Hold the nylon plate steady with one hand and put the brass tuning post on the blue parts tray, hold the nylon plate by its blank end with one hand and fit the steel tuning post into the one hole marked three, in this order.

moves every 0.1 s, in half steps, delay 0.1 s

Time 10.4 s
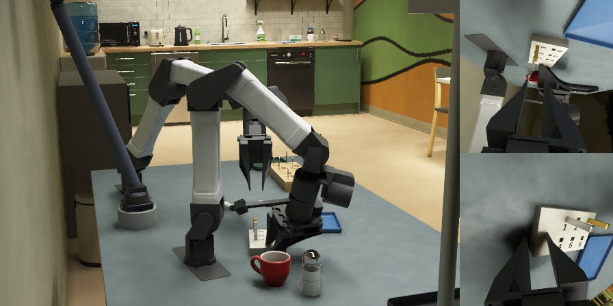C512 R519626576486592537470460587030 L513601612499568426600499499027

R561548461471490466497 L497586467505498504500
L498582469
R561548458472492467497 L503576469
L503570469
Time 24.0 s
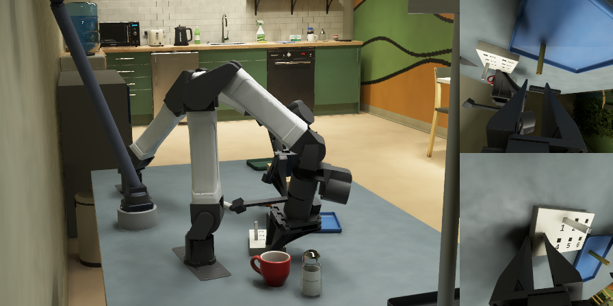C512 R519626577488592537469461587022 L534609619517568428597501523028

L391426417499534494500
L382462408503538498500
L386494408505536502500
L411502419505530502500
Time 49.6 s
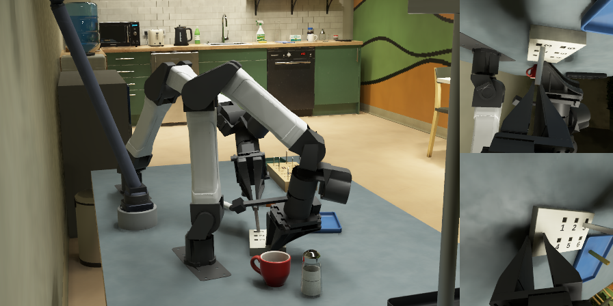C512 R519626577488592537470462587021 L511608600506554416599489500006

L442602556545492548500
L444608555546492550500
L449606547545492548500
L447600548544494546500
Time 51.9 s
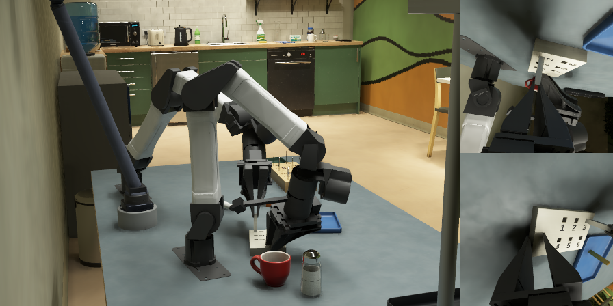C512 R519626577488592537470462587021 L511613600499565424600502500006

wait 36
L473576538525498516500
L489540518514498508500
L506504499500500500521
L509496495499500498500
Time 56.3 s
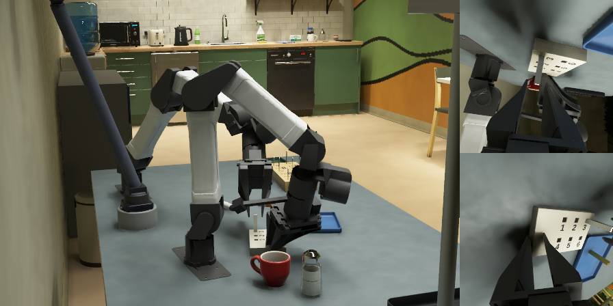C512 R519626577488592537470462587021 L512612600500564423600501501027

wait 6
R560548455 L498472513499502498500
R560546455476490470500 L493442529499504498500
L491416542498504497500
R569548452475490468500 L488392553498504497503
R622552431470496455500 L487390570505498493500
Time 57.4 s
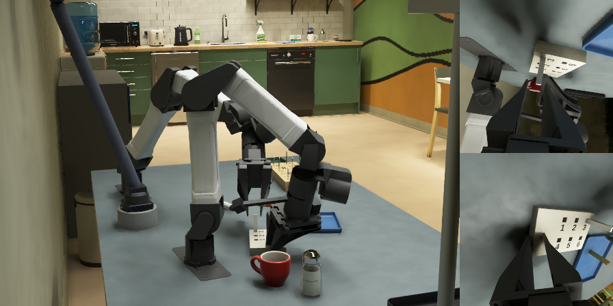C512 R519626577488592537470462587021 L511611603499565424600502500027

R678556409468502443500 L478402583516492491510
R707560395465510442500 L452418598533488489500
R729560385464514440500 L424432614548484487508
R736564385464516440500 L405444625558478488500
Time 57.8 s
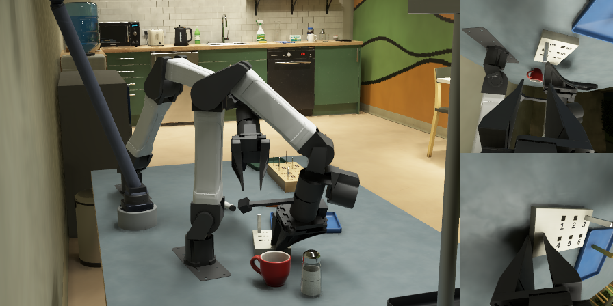C512 R524626576488591539475459588020 L509597612504568427600497503047

R734566393464520444497 L396448621558478493503
R728570403466524448500 L410454597547482494500
R720574415469526453500 L433462577534484495500
R710580425469526458500 L457480559
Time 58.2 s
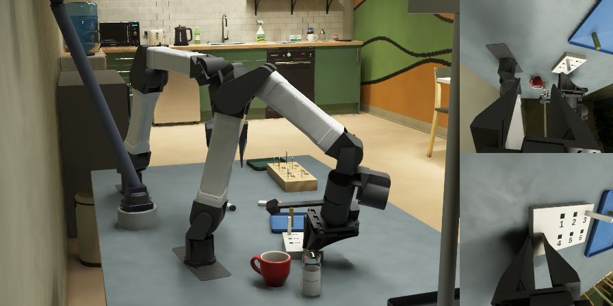C512 R541626571494592539484460591019 L497588623513580442599490508050

R705584432469526462497
R699588438470526467500
R692592442469524469500
R686598443467524475497
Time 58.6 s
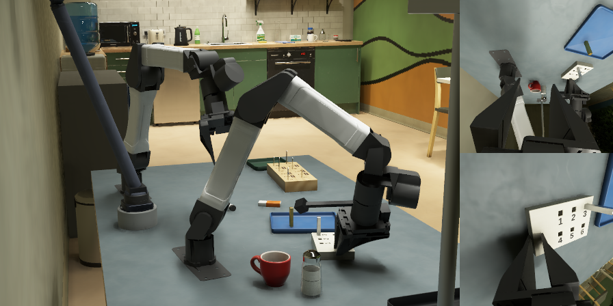C512 R557626570500592540497460592016 L494587627516584448599488511050

R678604441467524478500
R665610442466522480500
R651614442466520485500
R629616443467516486500
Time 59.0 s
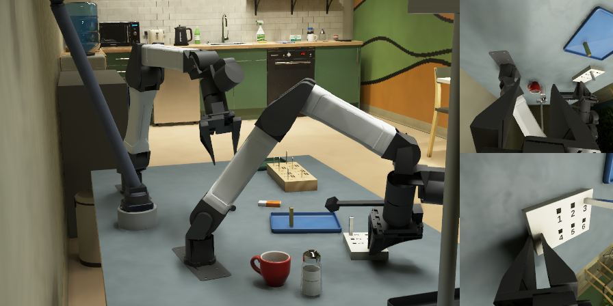C512 R575626569507592539507460591015 L494587627516584448599488512050

R602618445467510491500
R539622451468504509497
R481624458469496527496
R461624460469494531500
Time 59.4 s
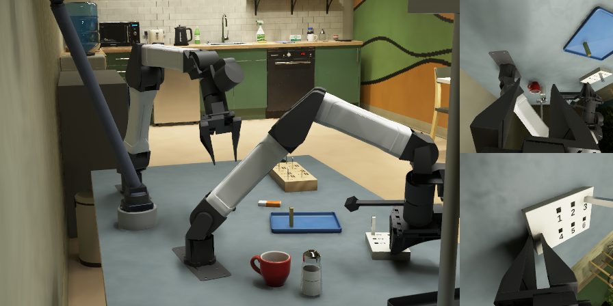C512 R584626569511592538513461591014 L494587627516584448599488512050

hold
hold
R462624462
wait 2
R462632445469490527515
R464634436470490524500
R472610447479492519500
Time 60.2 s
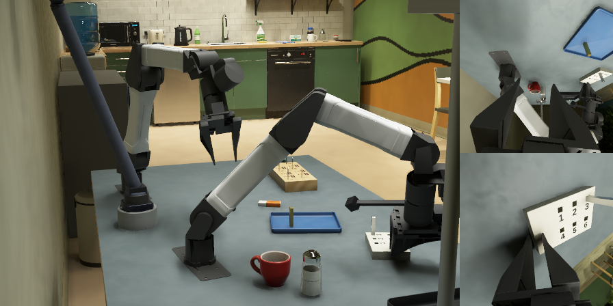C512 R584627567510593537514462592028 L494587627516584448599488512050

R480576468489494513500
R484544488499494510500
R488516502506496506500
R488494502506496506500
R488474495505496504512
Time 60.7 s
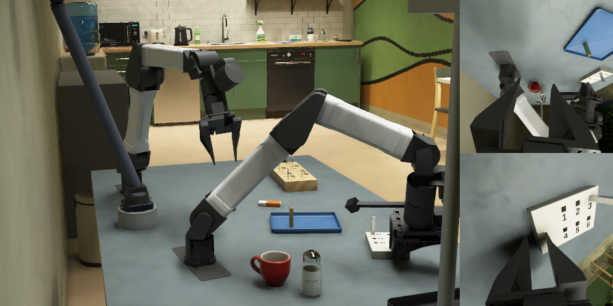C512 R584626567510592539514460591028 L494587627516584448599488512050

R492446482500498500500
R497422470495500491500
R487418464483508482500
R466418469470514476500
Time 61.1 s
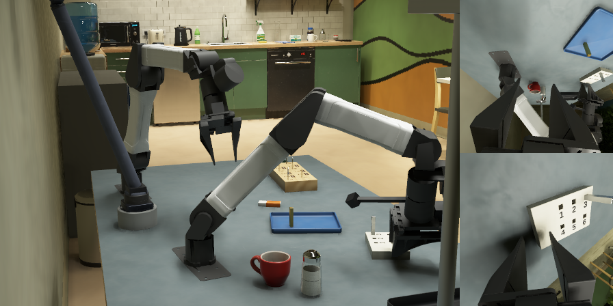C512 R584622566510592539514460591040 L494587627516584448599488512050

R433410478462518473500
R413408489456520472507
R413416492459520473500 L487496517
R416432497463516475504
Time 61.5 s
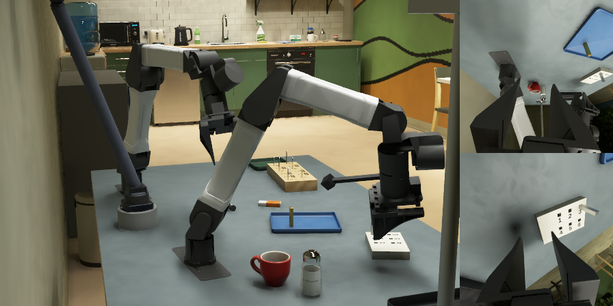C512 R572609564520595526516471594047 L494587627516584448599488512050

R433450499472512479500
R452464500479510484500
R475478496
hold
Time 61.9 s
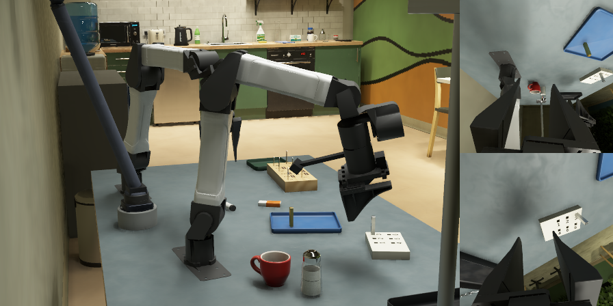C512 R560601565529595514518481596050 L494587627516584448599488512050

hold
hold
hold
hold
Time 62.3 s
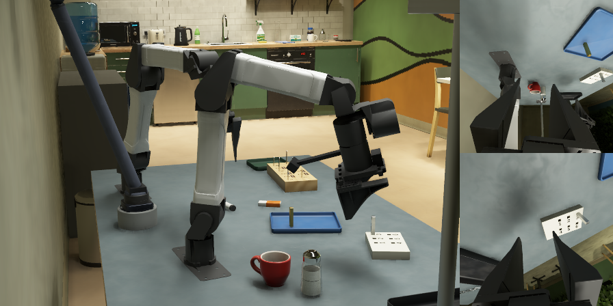C512 R559601565530595512519482597050 L494587627516584448599488512050

hold
hold
hold
hold
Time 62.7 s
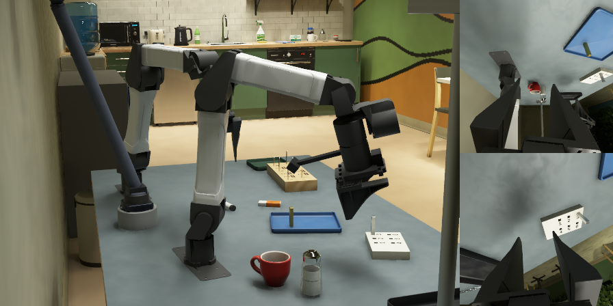C512 R560601565530595511519482597050 L494587627516584448599488512050

hold
hold
hold
hold
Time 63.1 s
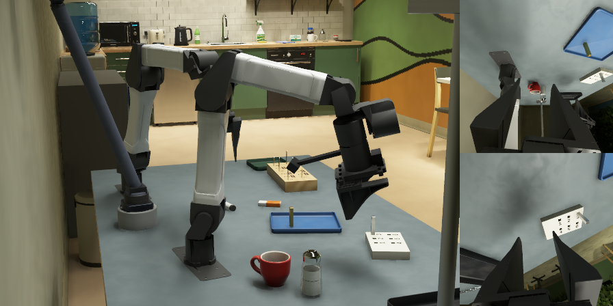C512 R560601565530595511519482597050 L494587627516584448599488512050

done
